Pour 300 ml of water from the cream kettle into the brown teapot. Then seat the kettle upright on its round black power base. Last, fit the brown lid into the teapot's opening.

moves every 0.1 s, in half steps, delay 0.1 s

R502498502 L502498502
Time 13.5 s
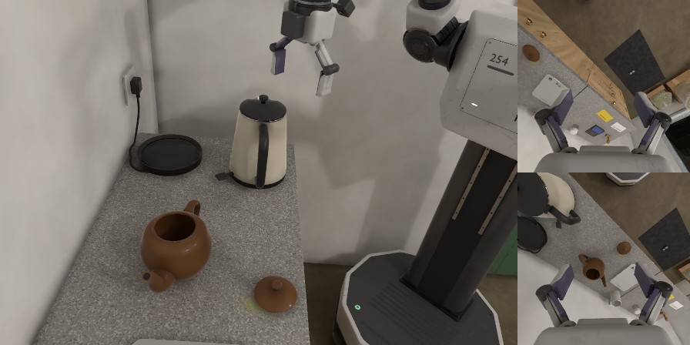C537 R521575418500600500569500428096e576494470 L586575308500600500569500428096e643515363

R502494502 L502494502
R502482502e494488494 L502482502e494492496
R502464502e494470494 L504466502e494472496
R502448502e494458494 L504450504e494462496
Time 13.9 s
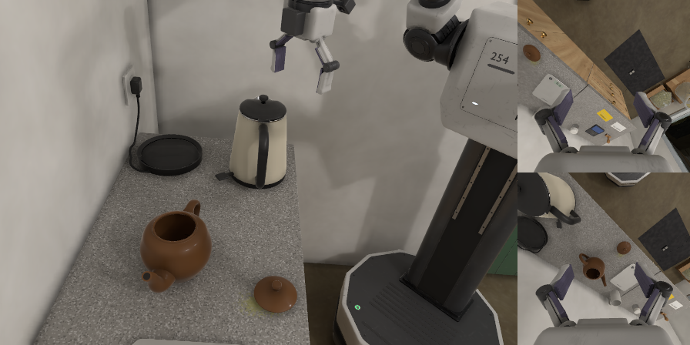C537 R521571418500600500569500428096e576490470 L586572308500600500569500428096e643512363

R504442502e496458496 L504440504e494464496
R502448502e496460496 L502446502e494466494
R502454502e494460494 L502454502e494466494
R502456500e494462494 L502458502e494466494
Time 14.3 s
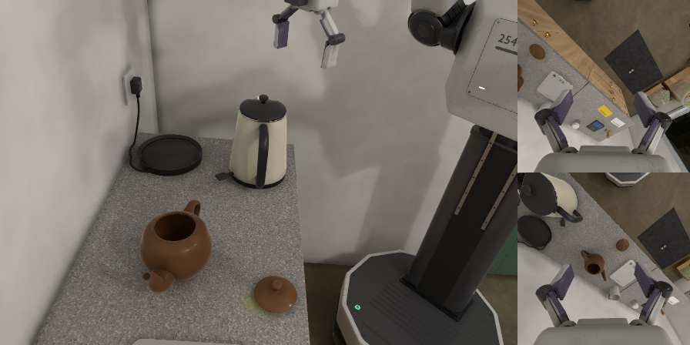C537 R521561418500600500569500428096e576483470 L586562308500600500569500428096e643504363

R502454500e494462494 L502454502e494466496
R502458502e494462494 L502458502e494466494
R504470504e490464492 L504470502e494468494
hold
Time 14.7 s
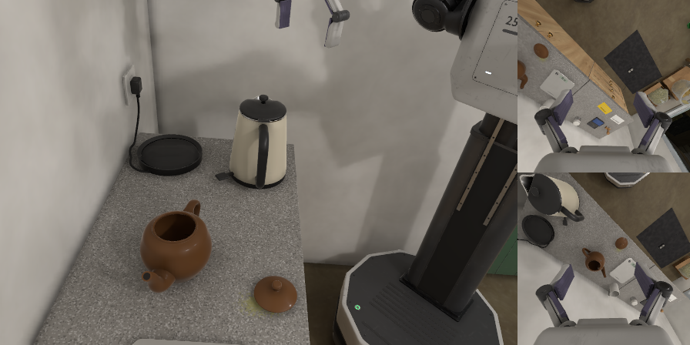C537 R521552418500600500569500428096e576472470 L586553308500600500569500428096e643493363

hold
R500500500
hold
hold
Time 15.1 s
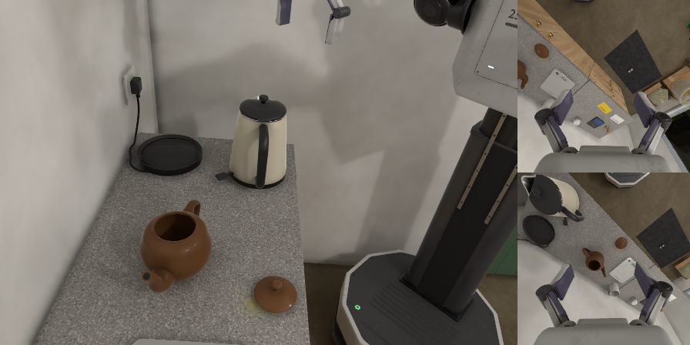C537 R521552418500600500569500428096e576471470 L586553308500600500569500428096e643492363

R504498502 L504496504
R508508502496502502500
R512524498492504504491
R520548497486508503500
R526568495482512505482
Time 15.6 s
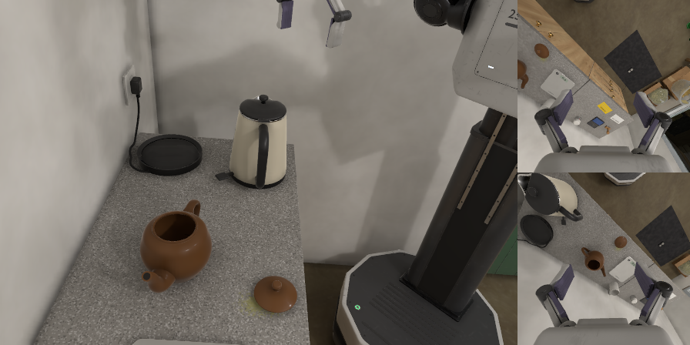C537 R522555418499600498568499427096e576471470 L586553308500600500569500428096e643492363

R530586497478520509500
R532594501478526511490
R528596511480530511500
R519598519481532513490
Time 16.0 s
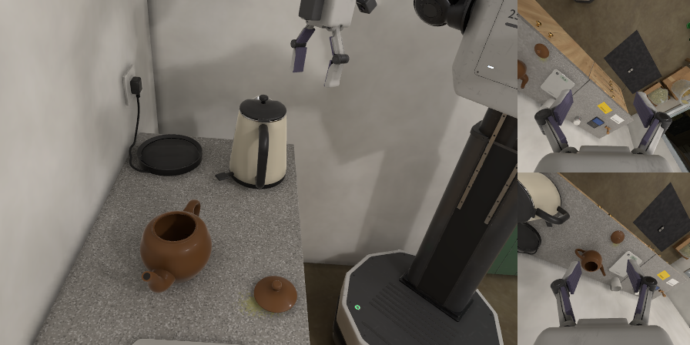C537 R528572417492598484558492419069e578470469 L586553308500600500569500428096e643492363

R507600526485532517500
R499600534491528520492
R497588532493522518500
R495572528495518516500
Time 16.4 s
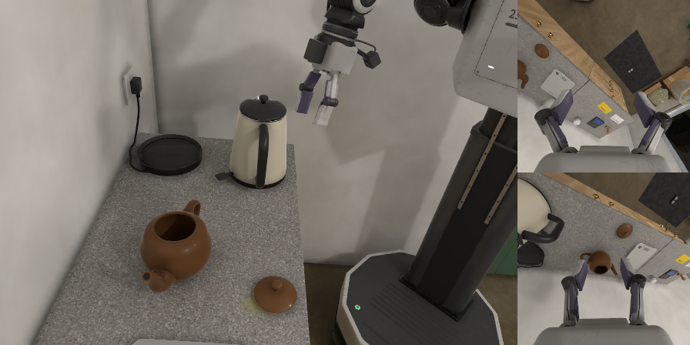C537 R529595423475594478539488409051e572477461 L586553308500600500569500428096e643492363

R495564526497516516497
R493572534497518518500
R488584542497522520500
R484590553497528522500
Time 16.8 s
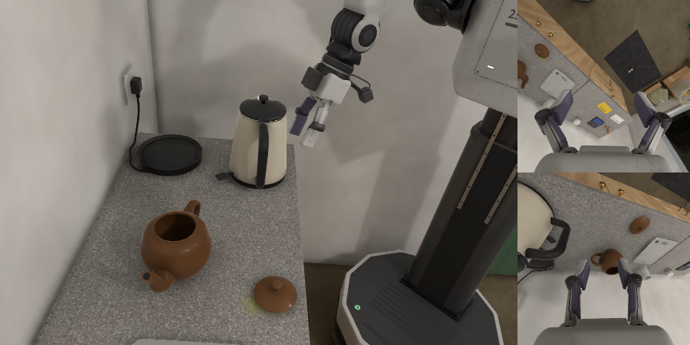C537 R527610429462590479529490405048e563487453 L586553308500600500569500428096e643492363

R479590563499530524500
R479578567501530524500
R483566565503526520500
R490546554505520516500
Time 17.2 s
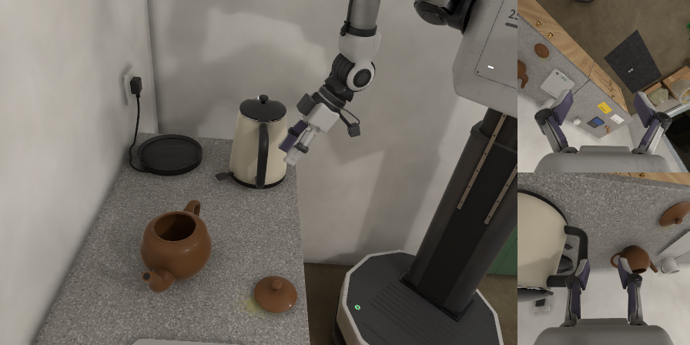C537 R523626439447584486513491401048e553502448 L586553308500600500569500428096e643492363

R494530538506512512500
R499516522504506508500
hold
hold
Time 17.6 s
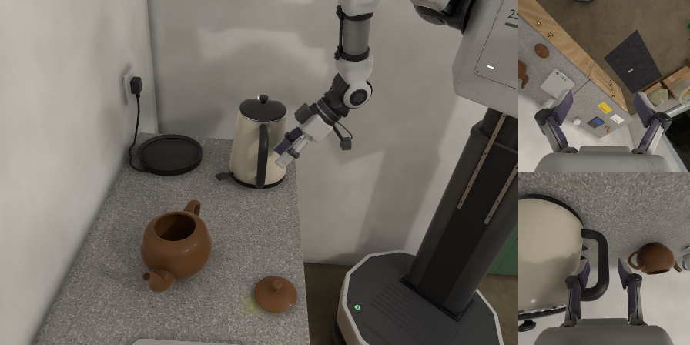C537 R521633448439579494504495400048e547512446 L586553308500600500569500428096e643492363

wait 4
R502498502
hold
hold
R496500502
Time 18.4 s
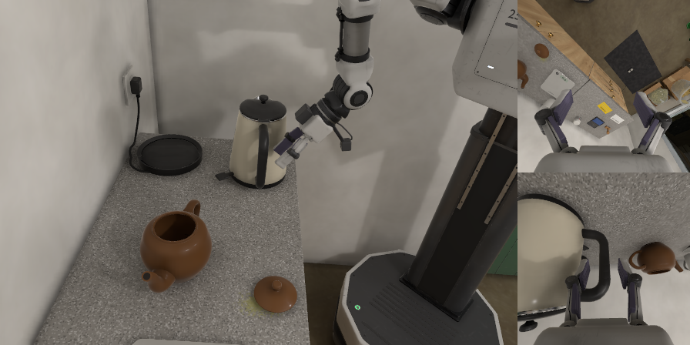C537 R521633448438579494503495400048e548512445 L586553308500600500569500428096e643492363

R490506502
R478516499
R468522499
R462526500
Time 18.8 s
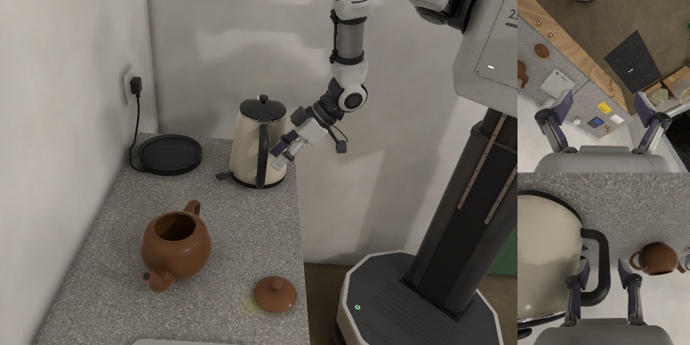C537 R518635447438579494503495400048e545514447 L586553308500600500569500428096e643492363

R462524500
R468520501
R476514499
R488508500
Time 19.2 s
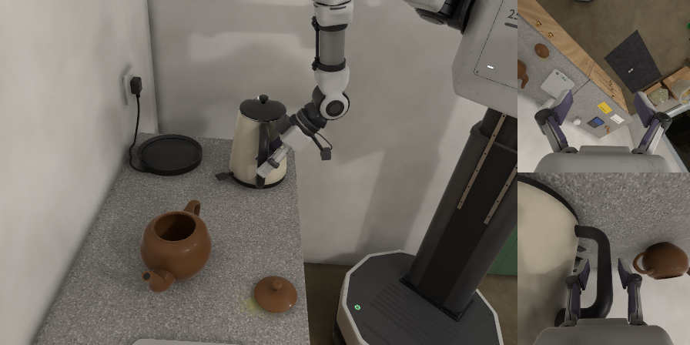C537 R510640447439579494503495400048e539519452 L586553308500600500569500428096e643492363

R494504500
hold
hold
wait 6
R502498500500502500460
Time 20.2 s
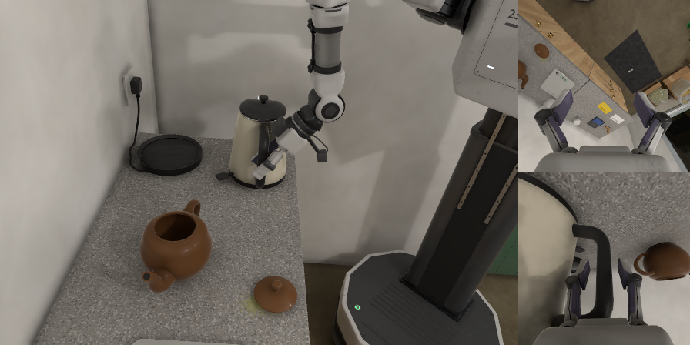C537 R508641447438579494503495400048e537520453 L586553308500600500569500428096e643492363

R502498500500502500460
R502498502500500500460
R502498502500500500470
hold
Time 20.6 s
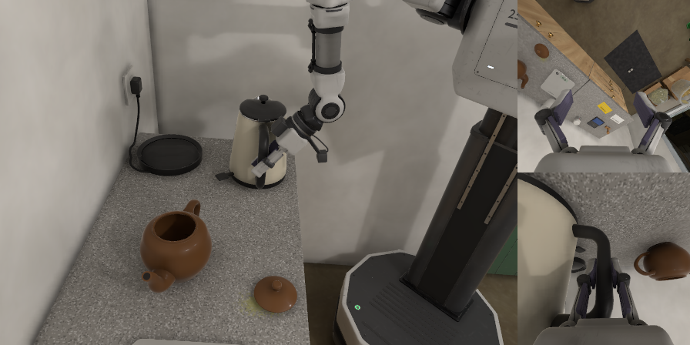C537 R508641447439579494503495400022e538520453 L586553308500600500569500428096e643492363

hold
hold
hold
R502494502
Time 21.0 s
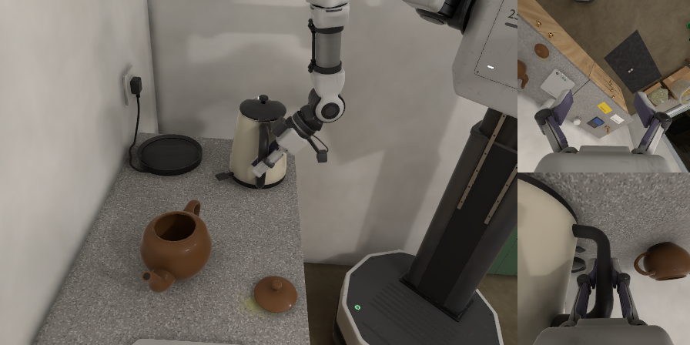C537 R508641447439579494503495400022e538520453 L586553308500600500569500428096e643492363

R502488502
R502478502
R502468500
R504462502
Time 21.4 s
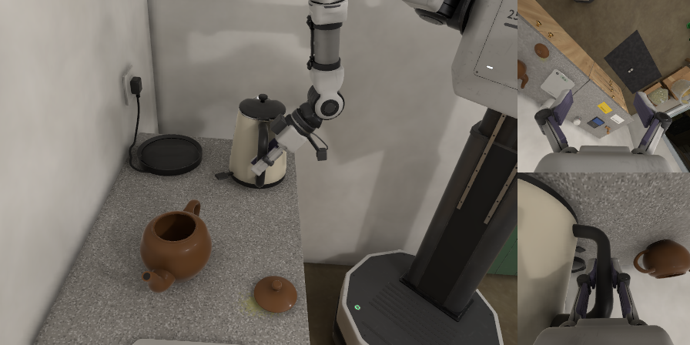C537 R508640447439579492502492400022e537519454 L585553308500600500569500428096e643492363

R506458502
R508452502
R508456500
R506466502
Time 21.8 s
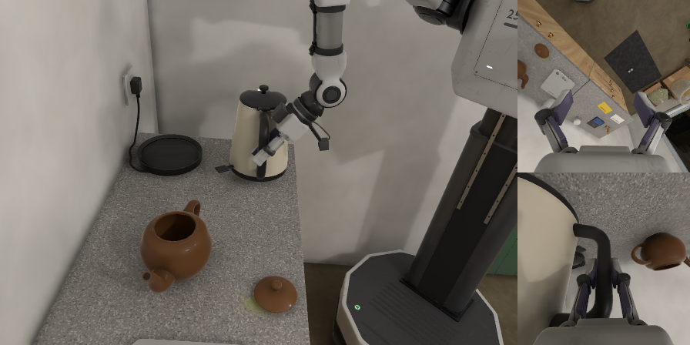C537 R508632447439579492502491400022e538512458 L585553308500600500569500428096e643492363

R506478502
R504484502
hold
R506492502512500500500
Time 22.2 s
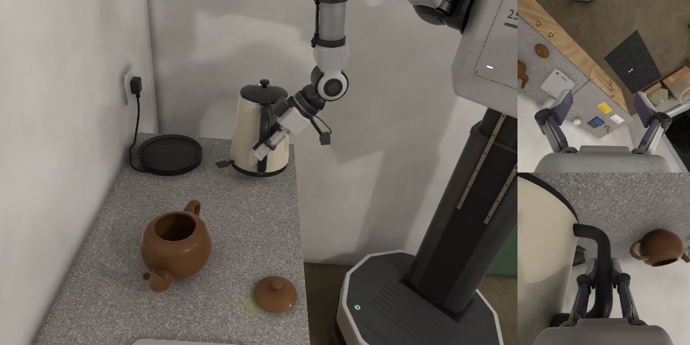C537 R508629447439579491503491400022e540508459 L585553308500600500569500428096e643492363

R506492502514500501500
hold
hold
R506492504512500500500
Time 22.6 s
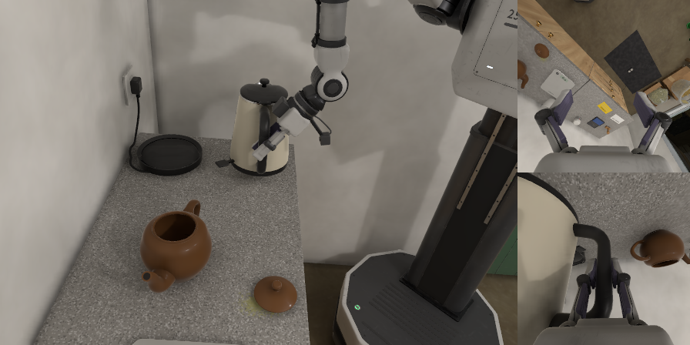C537 R508629446439579493503493400022e540508458 L585553308500600500569500428096e643492363

hold
hold
hold
hold
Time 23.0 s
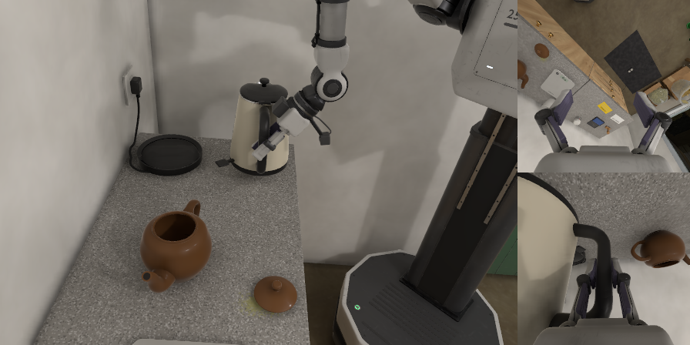C537 R508629447439579494503494400022e541508458 L585553308500600500569500428096e643492363

hold
hold
R508488494510496502500
R511484484508494500500
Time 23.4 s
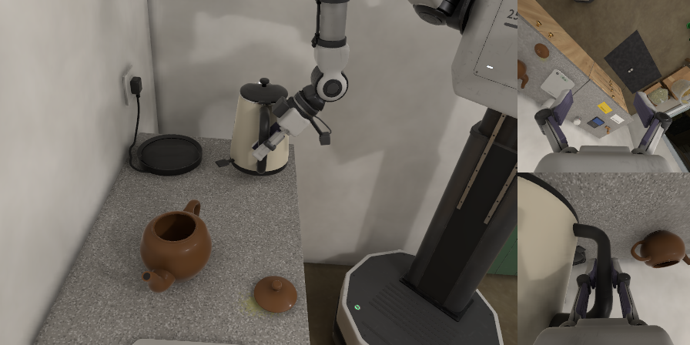C537 R508629446439579494503494400022e541508458 L585553308500600500569500428096e643492363

R513478471504490500500
R516472455500488500500
R518466439496484500500
R521460423494480498500
